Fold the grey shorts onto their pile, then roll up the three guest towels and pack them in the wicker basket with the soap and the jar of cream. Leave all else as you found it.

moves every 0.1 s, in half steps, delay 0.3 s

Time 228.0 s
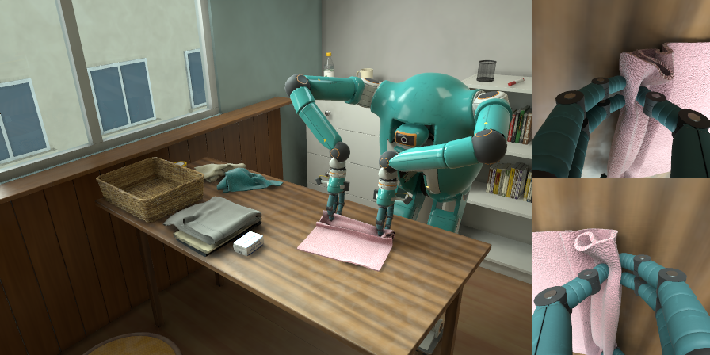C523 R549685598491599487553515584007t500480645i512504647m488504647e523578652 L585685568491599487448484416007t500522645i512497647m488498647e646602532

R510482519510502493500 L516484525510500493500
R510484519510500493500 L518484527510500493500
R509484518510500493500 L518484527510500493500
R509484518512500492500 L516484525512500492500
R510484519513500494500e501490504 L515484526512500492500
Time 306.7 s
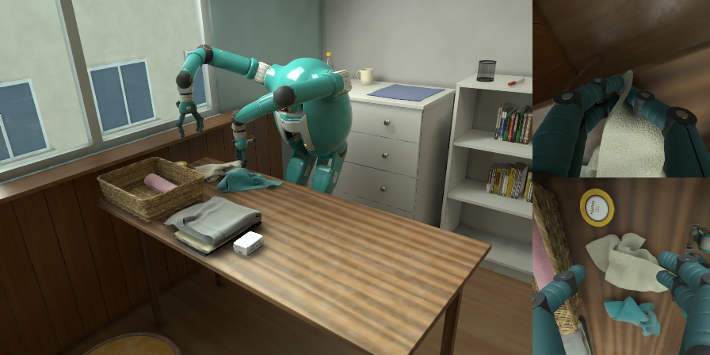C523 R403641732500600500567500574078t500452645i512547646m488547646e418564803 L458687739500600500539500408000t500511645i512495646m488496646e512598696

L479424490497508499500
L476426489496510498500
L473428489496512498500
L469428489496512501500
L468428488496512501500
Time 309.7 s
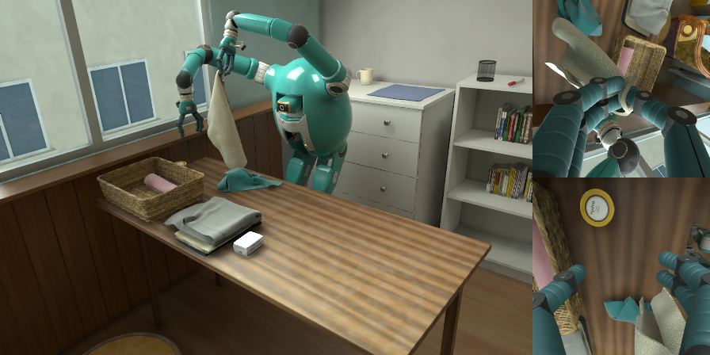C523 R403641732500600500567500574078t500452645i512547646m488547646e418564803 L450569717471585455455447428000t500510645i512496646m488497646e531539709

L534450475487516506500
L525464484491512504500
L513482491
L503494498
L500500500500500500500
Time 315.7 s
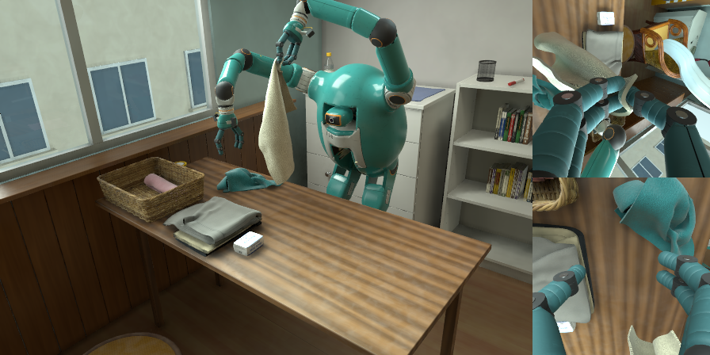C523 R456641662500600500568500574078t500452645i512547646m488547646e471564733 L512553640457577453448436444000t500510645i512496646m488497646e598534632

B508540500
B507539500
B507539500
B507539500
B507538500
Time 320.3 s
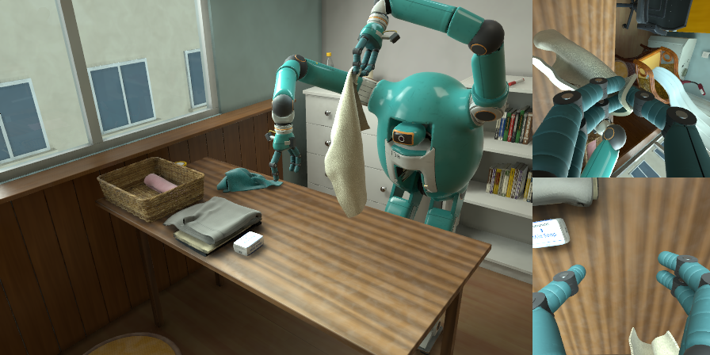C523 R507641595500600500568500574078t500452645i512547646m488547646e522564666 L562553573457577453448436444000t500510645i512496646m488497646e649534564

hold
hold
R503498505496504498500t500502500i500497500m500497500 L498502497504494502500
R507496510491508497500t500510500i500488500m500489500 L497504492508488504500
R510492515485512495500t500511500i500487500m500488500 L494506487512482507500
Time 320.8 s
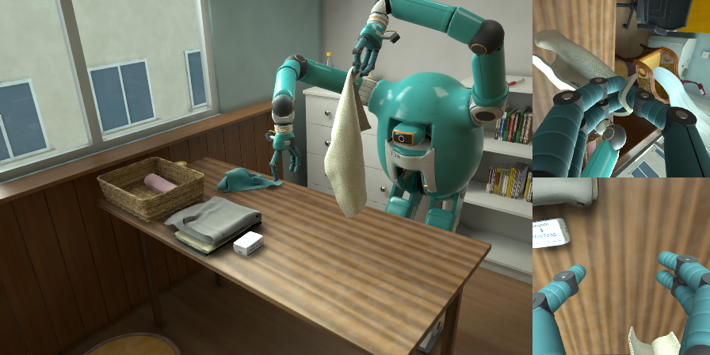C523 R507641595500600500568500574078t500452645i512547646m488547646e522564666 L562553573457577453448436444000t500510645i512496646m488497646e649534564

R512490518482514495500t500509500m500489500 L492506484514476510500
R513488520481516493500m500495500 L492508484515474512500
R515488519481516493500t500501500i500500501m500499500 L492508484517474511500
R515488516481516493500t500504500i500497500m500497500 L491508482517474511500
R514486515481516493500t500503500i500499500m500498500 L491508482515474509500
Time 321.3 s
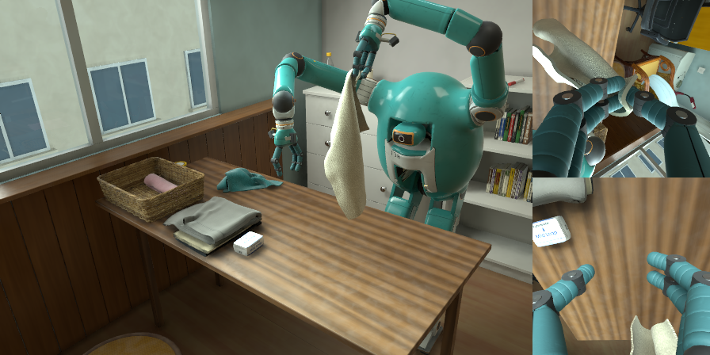C523 R510639599503599486576506565054t500463646i512534646m488535646e520563678 L561555569460579454464440429000t500510645i512496646m488497646e647536564

R516486513481516493500i500497500m500498500 L492508484515474509500
R516486513481516493500i500500501 L492508484515474512500
R515486512481516493500i500500501 L491508482515474512500
R515486509481516493500i500501500 L491508482517474511500
R515486505481516493500e506498539 L491508482517472511500
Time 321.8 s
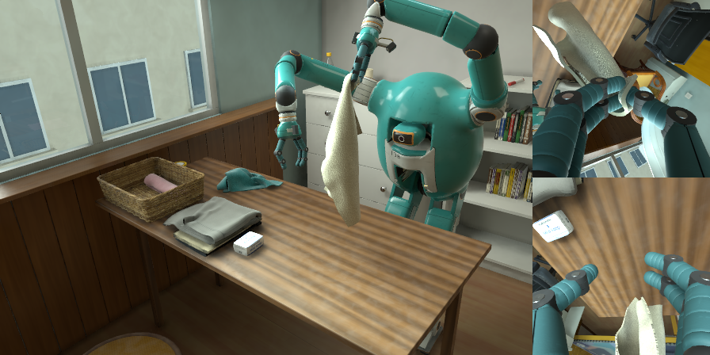C523 R514635602505595469585512551050t500466646i512532647m488533646e520563693 L558557565463582457488450414000t500510645i512496646m488497646e644537563

R515484505481516493500 L491508482517472511500
R514484503481516493500 L491508482517474511500
R513486501481516493500 L489508483515474512500
R513484498481516493500 L489506483514474510500
R512484497481516493500 L489506483514472510500
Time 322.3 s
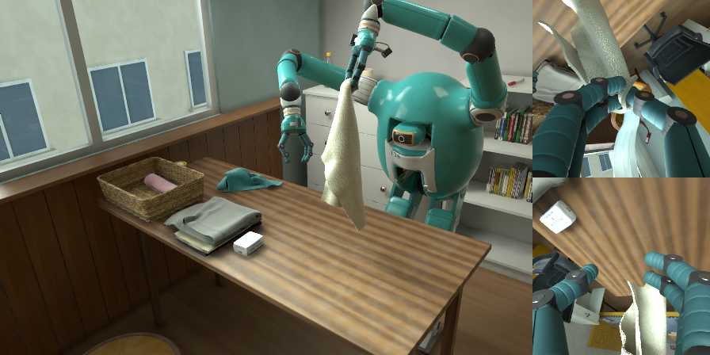C523 R518631603504587452593515535050t500466646i512533647m488533646e521564704 L556560560466585461515464408000t500510645i512497646m488496646e642540563

R513484494481516493500 L489508483514472510500
R514482493480516494500 L489510483513472508500
R518482491480516494500 L489508483511472510500
R519482490481518493500 L490506485511472510500
R521480488481518493500 L489506483512472511500
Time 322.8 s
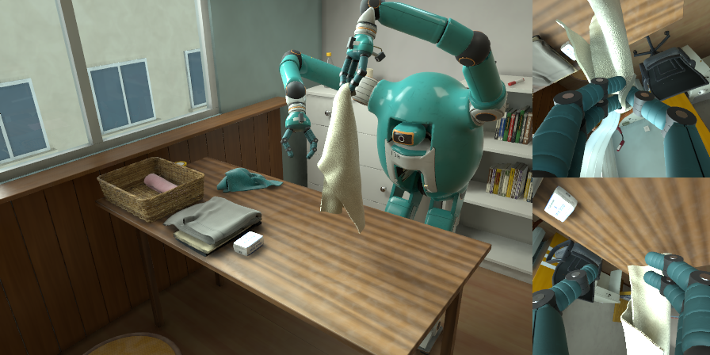C523 R522626601500577436597514518050t500466646i512533647m488533646e523566712 L553562556468588464541478411000t500510645i512497645m488496646e639542563

R522480486481516493500 L489508483512472511500
R525480484481516493500 L487508484511470510500
R527480482481516493500 L487508484513470508500
R528478481478516493500 L487508484513472508500
R529478479478516493500 L487508484511472510500
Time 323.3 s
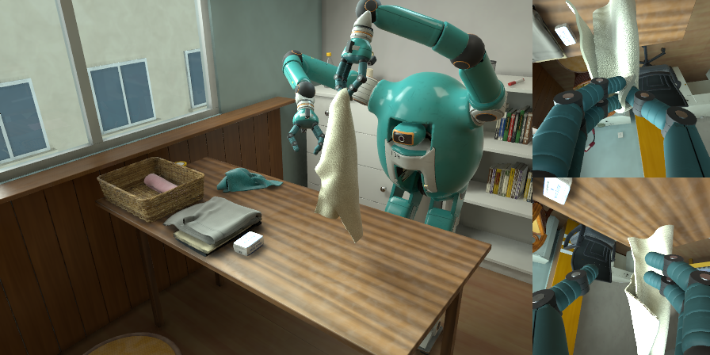C523 R528620598493565425599510500050t500466646i512533647m488533646e523566714 L550564551470589465565492424000t500510645i512497645m488496646e635543564

R530476476481516493500 L487506484511472510500
R530476476481516493500 L487506484511472510500
R525480479484514494500 L490506485508476509500
R516484485488510496500e496494479 L493504490506484506500
R509490492492506498500e498496487 L497502495504492502500
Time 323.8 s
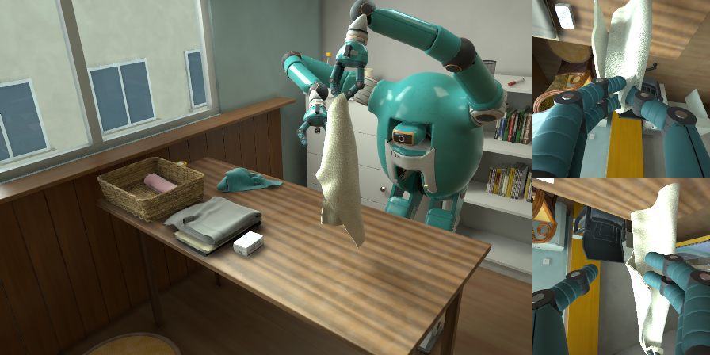C523 R535614592484552416599503484050t500466646i512533647m488533646e522567710 L546566547472590468583506444000t500510645i512497645m488496646e631546567

Re499500496
hold
hold
hold
hold
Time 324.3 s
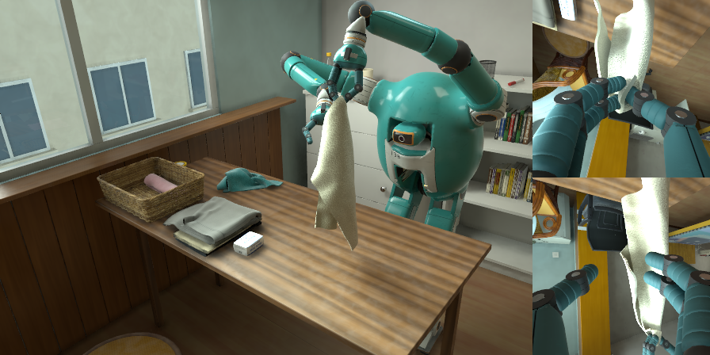C523 R537612589481547414598500478050t500466646i512533647m488533646e521566707 L545567546472591469586510451000t500510645i512497645m488496646e629547568

hold
hold
hold
hold
hold
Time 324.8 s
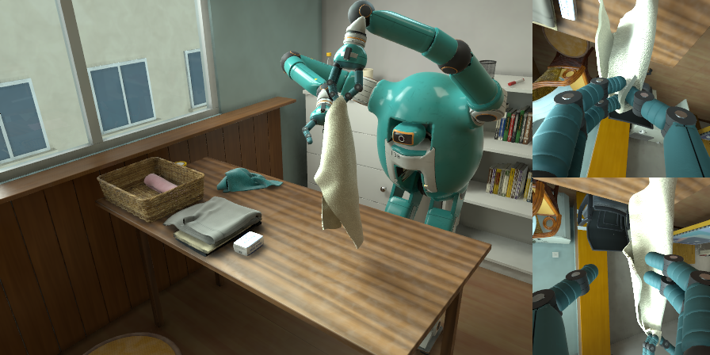C523 R537612589481547414598500478050t500466646i512533647m488533646e521566707 L545567546472591469586510451000t500510645i512497645m488496646e629547568

hold
hold
hold
hold
hold
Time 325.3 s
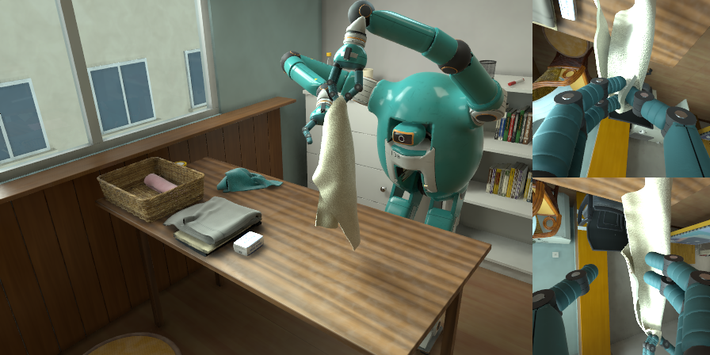C523 R537612589481547414598500478050t500466646i512533647m488533646e521566707 L545567546472591469586510451000t500510645i512497645m488496646e629547568

hold
hold
hold
hold
hold
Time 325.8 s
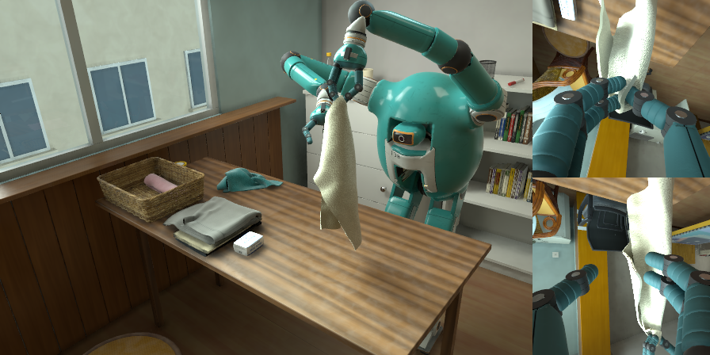C523 R537612589481547414598500478050t500466646i512533647m488533646e521566707 L545567546472591469586510451000t500510645i512497645m488496646e629547568

hold
hold
hold
hold
hold
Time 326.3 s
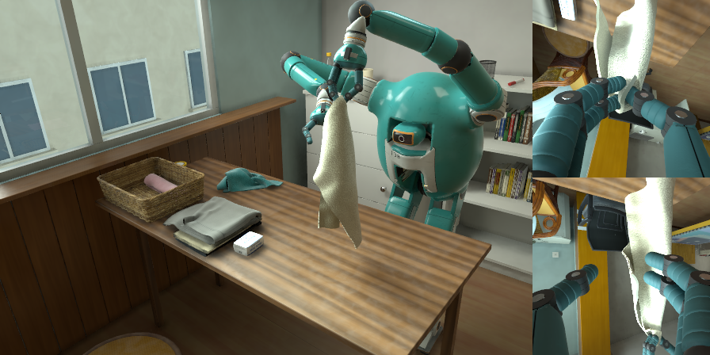C523 R537612589481547414598500478050t500466646i512533647m488533646e521566707 L545567546472591469586510451000t500510645i512497645m488496646e629547568

hold
hold
hold
hold
hold
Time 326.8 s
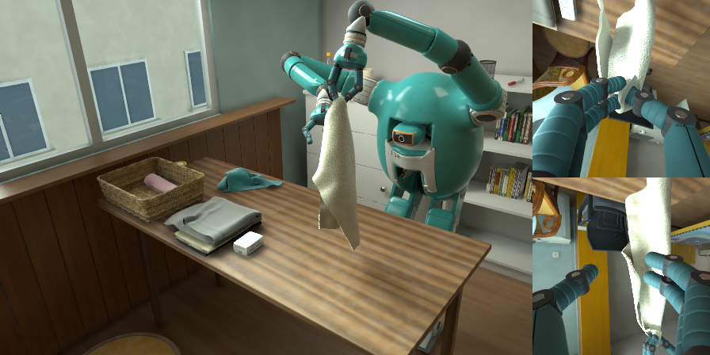C523 R537612589481547414598500478050t500466646i512533647m488533646e521566707 L545567546472591469586510451000t500510645i512497645m488496646e629547568

hold
hold
hold
hold
hold
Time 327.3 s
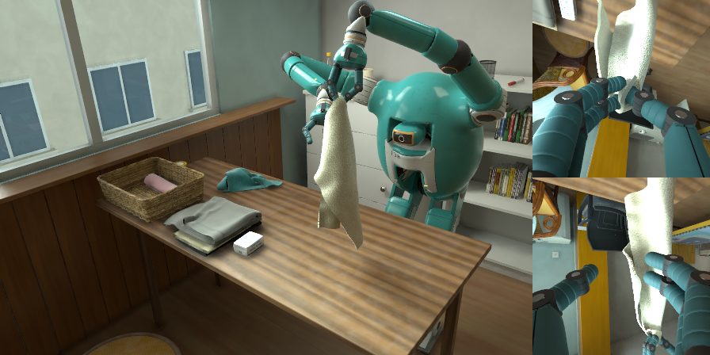C523 R537612589481547414598500478050t500466646i512533647m488533646e521566707 L545567546472591469586510451000t500510645i512497645m488496646e629547568

hold
hold
hold
hold
hold
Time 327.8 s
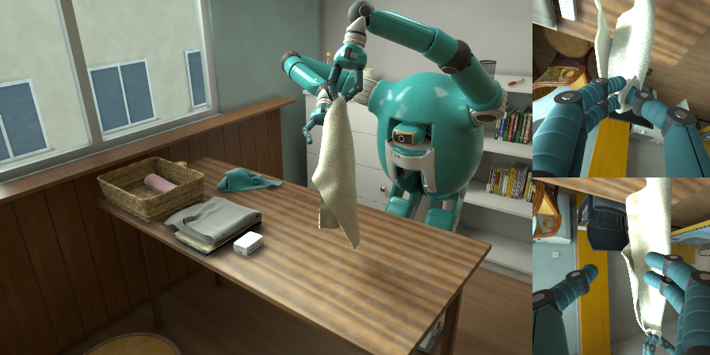C523 R537612589481547414598500478050t500466646i512533647m488533646e521566707 L545567546472591469586510451000t500510645i512497645m488496646e629547568

hold
hold
hold
hold
hold
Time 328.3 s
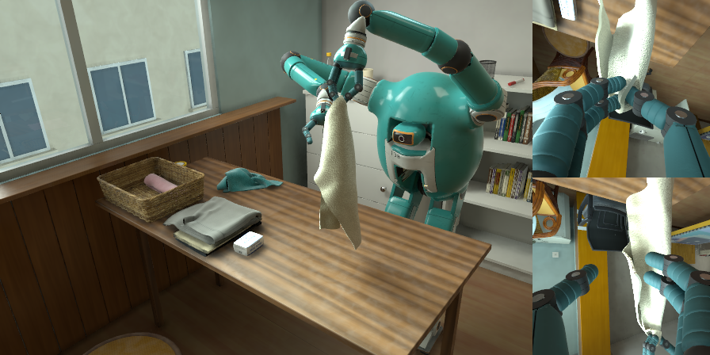C523 R537612589481547414598500478050t500466646i512533647m488533646e521566707 L545567546472591469586510451000t500510645i512497645m488496646e629547568

hold
hold
hold
hold
hold
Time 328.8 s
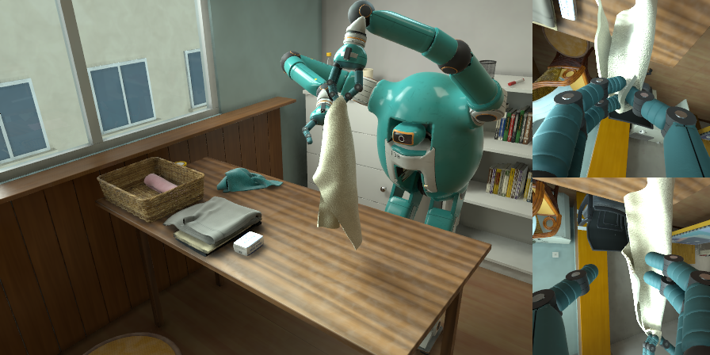C523 R537612589481547414598500478050t500466646i512533647m488533646e521566707 L545567546472591469586510451000t500510645i512497645m488496646e629547568

hold
hold
hold
hold
hold
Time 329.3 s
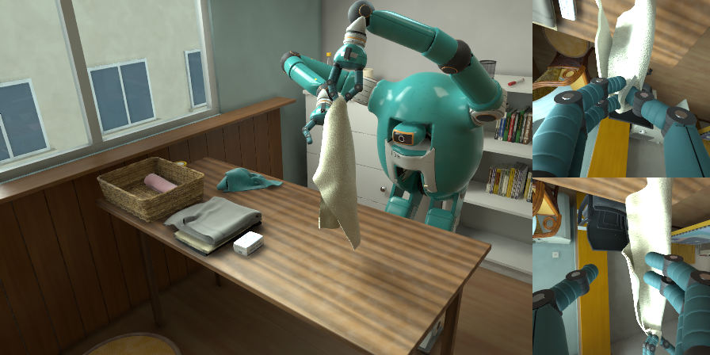C523 R537612589481547414598500478050t500466646i512533647m488533646e521566707 L545567546472591469586510451000t500510645i512497645m488496646e629547568

hold
hold
hold
hold
hold
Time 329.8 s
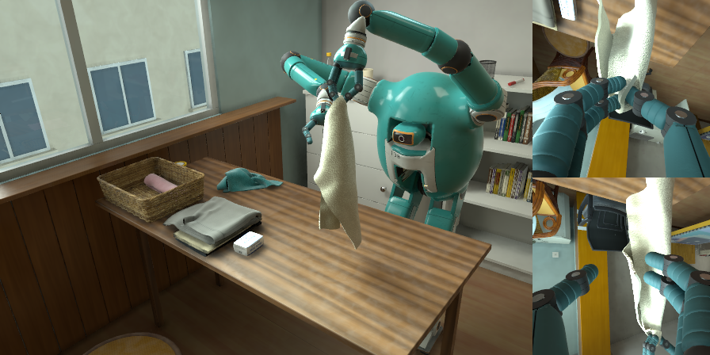C523 R537612589481547414598500478050t500466646i512533647m488533646e521566707 L545567546472591469586510451000t500510645i512497645m488496646e629547568

hold
hold
hold
hold
hold
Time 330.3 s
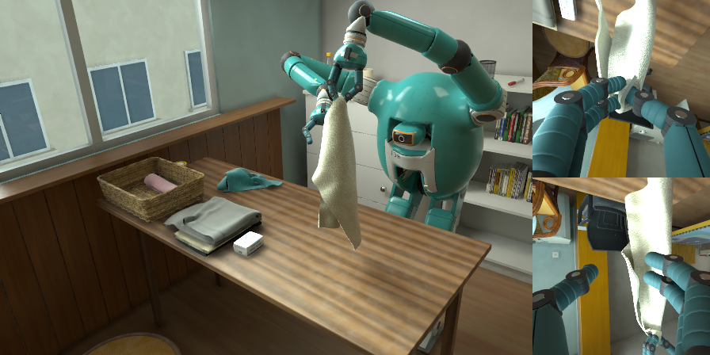C523 R537612589481547414598500478050t500466646i512533647m488533646e521566707 L545567546472591469586510451000t500510645i512497645m488496646e629547568

hold
hold
hold
hold
hold
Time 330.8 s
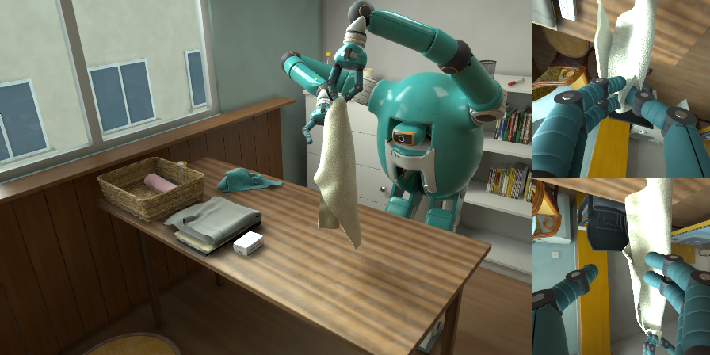C523 R537612589481547414598500478050t500466646i512533647m488533646e521566707 L545567546472591469586510451000t500510645i512497645m488496646e629547568

hold
hold
hold
hold
hold
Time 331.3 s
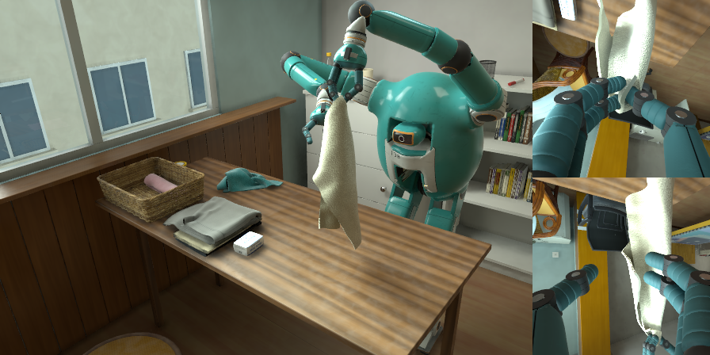C523 R537612589481547414598500478050t500466646i512533647m488533646e521566707 L545567546472591469586510451000t500510645i512497645m488496646e629547568

hold
hold
hold
hold
hold
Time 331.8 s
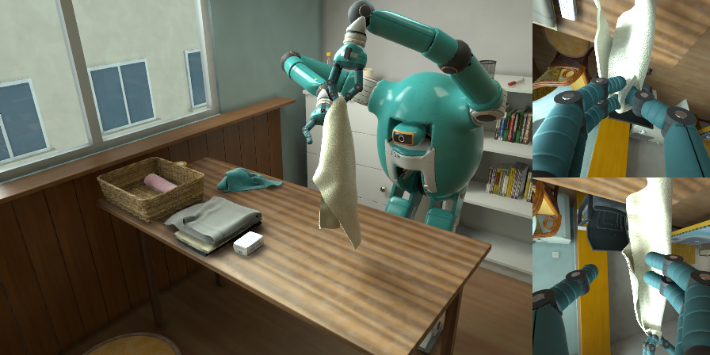C523 R537612589481547414598500478050t500466646i512533647m488533646e521566707 L545567546472591469586510451000t500510645i512497645m488496646e629547568

hold
hold
R499502491500498500500
R497502481
R495502470497498499500
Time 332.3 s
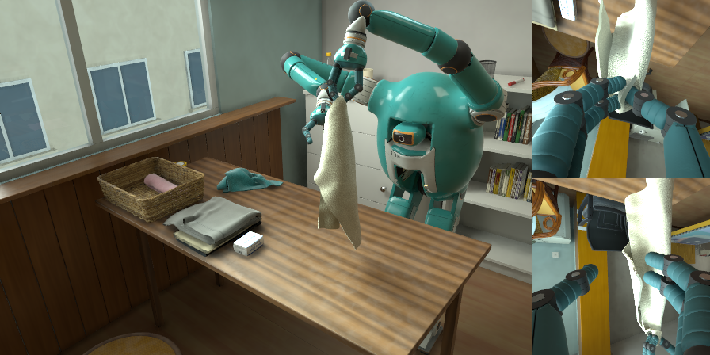C523 R537612589481547414598500478050t500466646i512533647m488533646e521566707 L545567546472591469586510451000t500510645i512497645m488496646e629547568

R495502463497498499500
R495502460498496501500
R495500460498496501500
R495502467497498499500
R496502476497498499500
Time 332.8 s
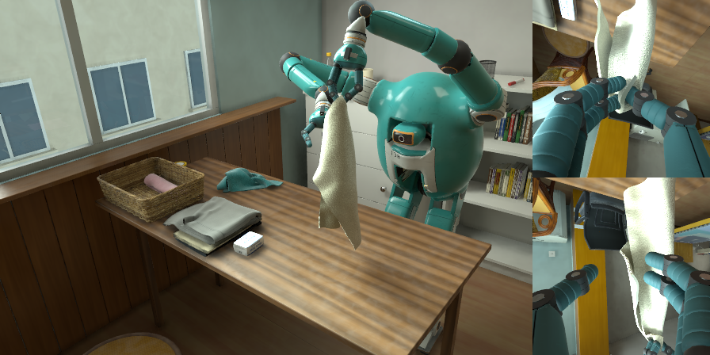C523 R536612581483545413598500481050t500466646i512533647m488533646e519566699 L545567546472591469586510451000t500510645i512497645m488496646e629547568

hold
hold
R500500500
hold
hold
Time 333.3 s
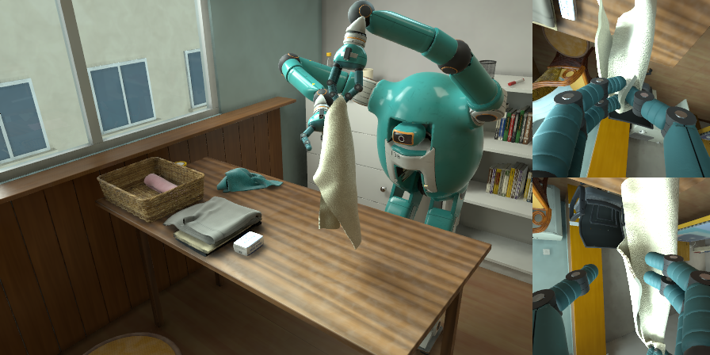C523 R535613576484544412598500483050t500466646i512533647m488533646e519566695 L545567546472591469586510451000t500510645i512497645m488496646e629547568

hold
hold
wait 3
R498502494
R497504485
R495506477e501496476
